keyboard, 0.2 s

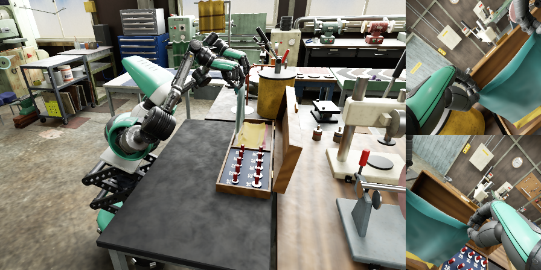R 126 320 1000, 36 93 -10, 91 -37 -19, 0, tips 17 43 122, 23 57 124, 6 55 124, -10 43 56, -22 42 51. L 177 325 1193, 35 93 -10, -82 36 45, 0, tips 16 -43 123, 23 -56 125, 6 -54 124, -10 -43 56, -22 -42 51. Base. Camera 606, -2 47 88, 100 3 0

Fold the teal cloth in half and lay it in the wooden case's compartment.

R> f5 w1 q1 L> f5 w1 q1
